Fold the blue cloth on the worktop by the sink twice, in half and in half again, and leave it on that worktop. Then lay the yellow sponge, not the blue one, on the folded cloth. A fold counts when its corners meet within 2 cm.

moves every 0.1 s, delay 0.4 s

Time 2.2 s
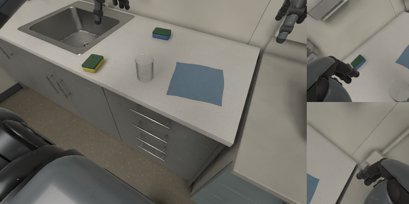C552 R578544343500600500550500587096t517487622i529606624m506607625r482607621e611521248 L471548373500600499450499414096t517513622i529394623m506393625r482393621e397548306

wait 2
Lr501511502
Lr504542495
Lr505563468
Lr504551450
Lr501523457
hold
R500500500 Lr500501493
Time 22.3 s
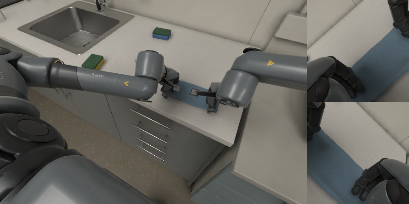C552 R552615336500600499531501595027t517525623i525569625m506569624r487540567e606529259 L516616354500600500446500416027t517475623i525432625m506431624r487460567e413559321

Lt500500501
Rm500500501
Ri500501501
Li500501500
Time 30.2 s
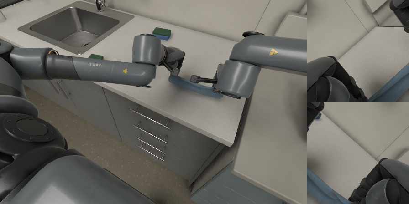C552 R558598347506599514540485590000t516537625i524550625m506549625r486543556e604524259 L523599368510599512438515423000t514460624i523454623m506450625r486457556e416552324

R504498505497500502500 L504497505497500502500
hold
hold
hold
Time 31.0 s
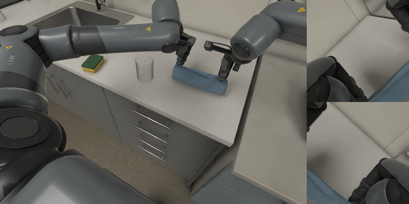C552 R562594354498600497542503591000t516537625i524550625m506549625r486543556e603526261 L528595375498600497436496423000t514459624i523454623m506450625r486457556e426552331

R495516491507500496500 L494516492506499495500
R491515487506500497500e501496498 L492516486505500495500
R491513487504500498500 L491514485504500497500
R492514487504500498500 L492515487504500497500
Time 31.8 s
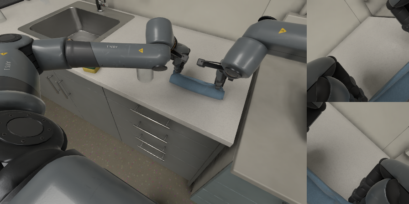C552 R559603350503600505542494591000t516537625i524550625m506549625r486543556e603526261 L525604371504600506437507423000t514459624i523454623m506450625r486457556e419555326

R489513483515500493500 L489515482513501489500
R493508491510499496500 L495509489508501493500
L499504497
hold
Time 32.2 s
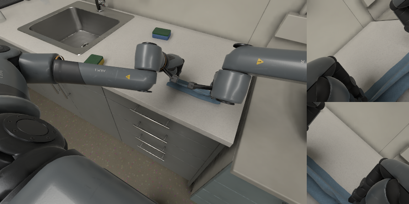C552 R555610344511597522540475588000t516537625i524550625m506549625r486543556e602527262 L521610365516597520439525425000t515460624i523454623m506450625r486457556e409560317

R501501500
hold
hold
hold
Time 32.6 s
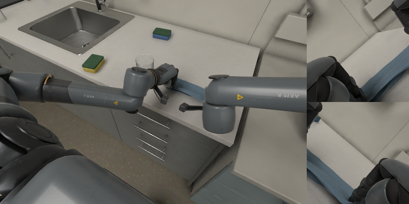C552 R553613341515593534538463585000t516537625i524550625m506548625r486543556e601529263 L519614362524593529441538429000t514460624i523454623m506450625r486457556e406563313

hold
hold
R501494502498500501500 L501493502498500502500e501490505
R503488505496501502500 L503486505496500503500e506484510
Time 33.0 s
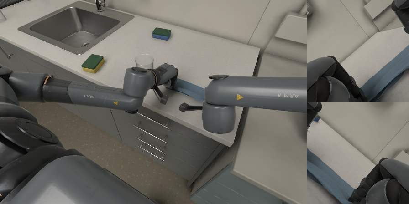C552 R553613341515593534538463585000t516537625i524550625m506548625r486543556e601529263 L519614362524593529441538429000t514460624i523454623m506450625r486457556e406563313

R506483509493501502500 L506480509495500504500
R507481511492500503500 L507477511493500506500
R508481513492500504500 L508477513492500507500
R509481515491500505500 L509478514493500506500
R510483516491500505500 L510480516493500506500
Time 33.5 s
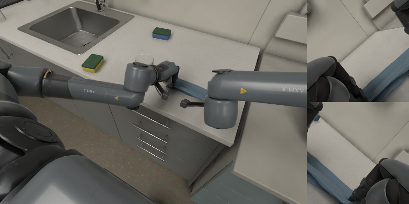C552 R554609342514595529539467586000t516537625i524550625m506548625r486543556e602526262 L520609363521594525440533427000t514460624i523454623m506450625r486457556e408558317

R511484517491500504500 L511481517492500506500
R511487517493500503500 L511485516494500505500
R510489516496500502500 L511488515496500503500
R509493513498500502500 L508492513498499502500
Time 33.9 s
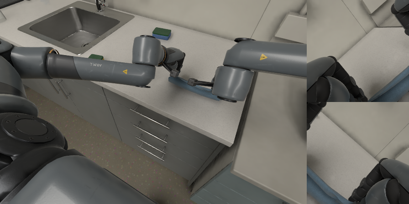C552 R557601348508598516541482589000t516537625i524550625m506549625r486543556e603523260 L524600369512598514437519424000t514460624i523454623m506450625r486457556e415552324

R506496509499500501500 L506495511499499501500
R503498505 L503498506
R501499502500500500500 L501499501
hold
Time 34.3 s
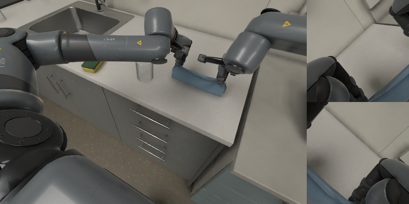C552 R562596355504600507542492590000t516537625i524550625m506549625r486543556e602523260 L528594376505600506436508423000t514459624i523454623m506450625r486457556e423551329

hold
hold
hold
hold
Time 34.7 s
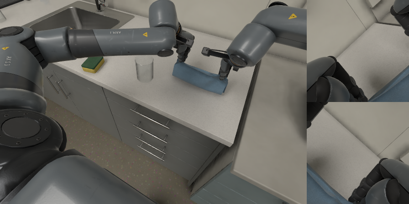C552 R563595357503600507542493591000t516537625i524550625m506549625r486543556e602524261 L530593378505600505437507423000t514459624i523454623m506450625r486457556e424552329

R501500500 L500500500
hold
hold
hold
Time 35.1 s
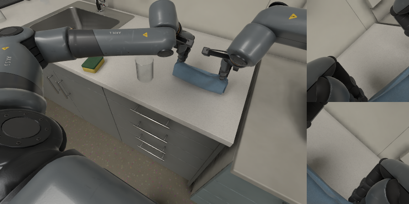C552 R563595357503600507542493591000t516537625i524550625m506549625r486543556e602524261 L530593378505600505437507423000t514459624i523454623m506450625r486457556e424552329

hold
R499497499499500500500 L500496500500501501500
R499494499 L501492500
hold
R500498500 L500498499
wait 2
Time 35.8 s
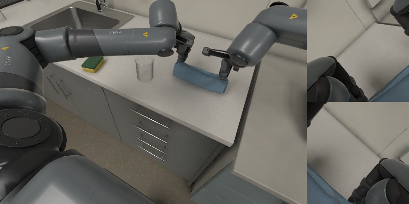C552 R563594357503600506542493591000t516537625i524550625m506549625r486543556e602523261 L530592378504600505436507423000t514459624i523454623m506450625r486457556e425551330

hold
hold
hold
R501501502500499500500 L501500502
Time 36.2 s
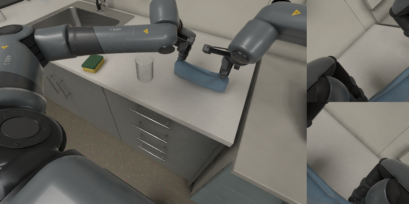C552 R563593357503600506542493591000t516537625i524550625m506549625r486543556e602523261 L530591378504600505436507423000t514459624i523454623m506450625r486457556e425551330

R501502503501499500500 L501502504
R499506500502500500500 L500506501501500498500
R497510495503500499500 L497510496503499497500
R495511492504499498500 L494512491504499497500
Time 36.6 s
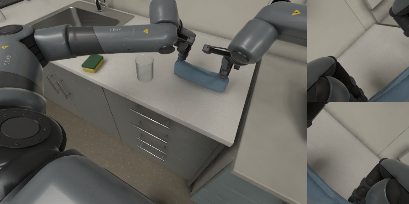C552 R563593357503600506542493591000t516537625i524550625m506549625r486543556e602523261 L530591378504600505436507423000t514459624i523454623m506450625r486457556e425551330

R494512490505499498500 L493514488503500497500
R493514489504499498500 L493515487502499498500e487502492
R493514488502499499500 L492516486502498498500e488502492
R492515488502498499500 L491518486503498498500e487505491
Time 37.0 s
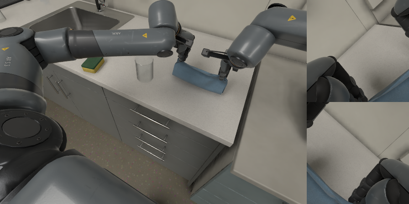C552 R562597356504599509541490591000t516537625i524550625m506549625r486543556e602524260 L529594377507599508437511423000t514459624i523454623m506450625r486457556e422553328

R492516487504497498500 L490519484504498497500e488508490
R491516485507498497500 L489519482506498496500e484508487
R490516482509498496500 L488519481508498494500
R489516481511497495500 L487520479509497493500
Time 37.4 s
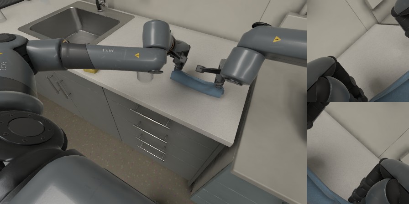C552 R560603352506599515539484591000t516537625i524550625m506549625r486543556e603525260 L526601372510599513439516422000t514460624i523454623m506450625r486457556e416554324

R489513483512498496500 L488518480509498493500
R493508490507499498500 L493510488506499495500
hold
hold
